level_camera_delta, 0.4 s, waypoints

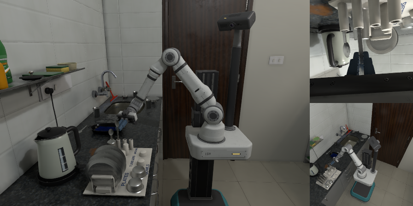R -208 439 989, -38 35 -86, 92 0 -40, 9. Base. Camera 1419, 0 29 96, 100 2 0

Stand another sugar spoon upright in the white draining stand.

R500531499500500500492 B500500500
